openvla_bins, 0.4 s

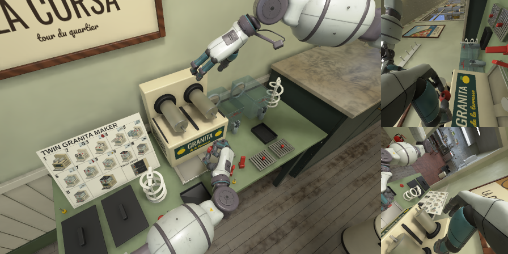R 70 -200 679, -29 33 90, -84 37 -40, 82, tips 21 7 153, 30 109 154, 6 109 154. L 83 94 808, -47 -30 83, -58 81 -4, 14, tips 25 -34 133, 26 -81 135, 8 -56 79. Base. Camera 869, -2 -66 -75

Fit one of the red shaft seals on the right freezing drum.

128 128 128 128 128 128 177 128 128 128 128 128 128 128 128 128 156 73 132 174 106 156 0 128 128 128 128 128 128 128 128 128 128 128 128
